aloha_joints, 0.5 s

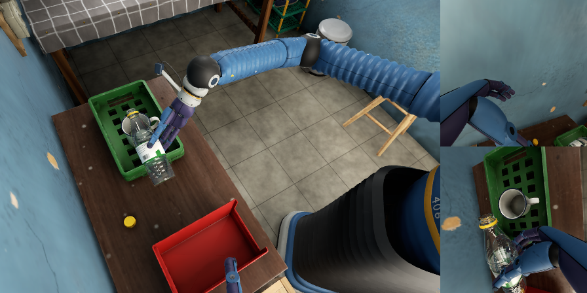R joints 80 33 -62 94 -100 64 -30, 864 28 958, 25 95 -18, 23 -24 -94, 60, tips 15 2 145, 23 77 142, 6 77 142, -10 73 137. L joints 73 62 -23 127 56 -90 107, 665 337 1216, 58 -57 -58, -72 -70 -3, 116, tips 15 27 139, 23 -111 142, 6 -111 142, -11 -111 137. Torso joints 242. Camera 651 333 1595, 5 -49 -87, -97 -24 8
[1.278, 1.073, -0.401, 2.223, 0.983, -1.579, 1.869, 1.00, 0.015, 0.027, 0.139, 0.023, -0.111, 0.142, 0.006, -0.111, 0.142, -0.011, -0.111, 0.137, 1.389, 0.573, -1.076, 1.641, -1.747, 1.116, -0.526, 0.52, 0.015, 0.002, 0.145, 0.023, 0.077, 0.142, 0.006, 0.077, 0.142, -0.010, 0.073, 0.137, 0.242]

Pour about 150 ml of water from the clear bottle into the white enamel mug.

[1.278, 1.074, -0.401, 2.223, 0.983, -1.579, 1.869, 1.00, 0.015, 0.027, 0.139, 0.023, -0.111, 0.142, 0.006, -0.111, 0.142, -0.011, -0.111, 0.137, 1.316, 0.569, -1.014, 1.609, -1.597, 1.080, -0.509, 0.39, 0.016, 0.028, 0.147, 0.022, 0.060, 0.138, 0.006, 0.068, 0.139, -0.010, 0.070, 0.137, 0.242]
